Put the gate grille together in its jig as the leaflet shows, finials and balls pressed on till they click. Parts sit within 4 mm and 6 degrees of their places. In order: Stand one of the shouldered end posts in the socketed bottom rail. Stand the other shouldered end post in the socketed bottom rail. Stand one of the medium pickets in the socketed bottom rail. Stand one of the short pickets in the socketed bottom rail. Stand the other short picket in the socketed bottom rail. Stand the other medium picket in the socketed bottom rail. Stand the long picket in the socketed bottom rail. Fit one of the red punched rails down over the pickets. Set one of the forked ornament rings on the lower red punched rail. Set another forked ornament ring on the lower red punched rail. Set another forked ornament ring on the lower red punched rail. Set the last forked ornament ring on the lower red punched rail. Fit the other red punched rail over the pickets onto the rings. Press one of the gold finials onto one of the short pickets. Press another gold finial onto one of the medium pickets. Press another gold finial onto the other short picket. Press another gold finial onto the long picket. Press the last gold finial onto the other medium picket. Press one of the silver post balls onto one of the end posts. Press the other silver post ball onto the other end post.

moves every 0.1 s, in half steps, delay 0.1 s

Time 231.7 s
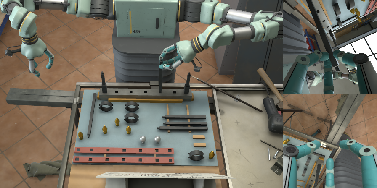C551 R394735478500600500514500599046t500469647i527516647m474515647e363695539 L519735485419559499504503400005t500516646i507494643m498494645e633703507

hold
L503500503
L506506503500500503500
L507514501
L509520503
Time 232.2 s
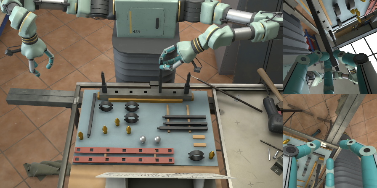C551 R394735478500600500514500599046t500469647i527516647m474515647e363695539 L519737485419558499504504400005t500516646i507494643m498494645e634704508

L506524503500500503500
L506526503
L503524503
L501520501t500480489i480512485m521516482
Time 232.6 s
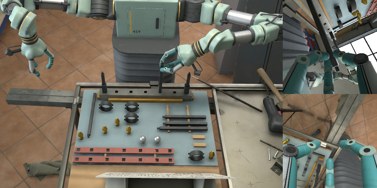C551 R394735478500600500514500599046t500469647i527516647m474515647e363695539 L520741485418557499504504400005t500516646i507494643m498494645e635707508

L500512503t500493497i493505496m508506495
Lt500501500i501500500m499500500
Lt500502500i502499500m498499500
Lt500502499i502498499m497498499
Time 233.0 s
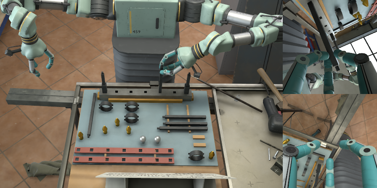C551 R394735478500600500514500599046t500469647i527516647m474515647e363695539 L520743485418557499504504400009t500519647i509494644m496493646e635708508

Lt500503499i503498499m497498499
Lt500511499i510495501m482492500
Lt500510500i511495502m481493501
Lt500505501i510495503m485495502
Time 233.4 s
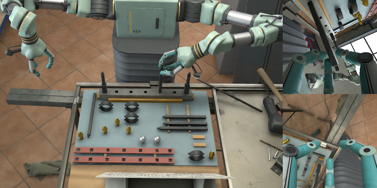C551 R394735478500600500514500599046t500469647i527516647m474515647e363695539 L520743485418557499504504400029t500527646i517490644m484488645e635708508

Lt500499501m493499501
hold
L502498504
L502498507
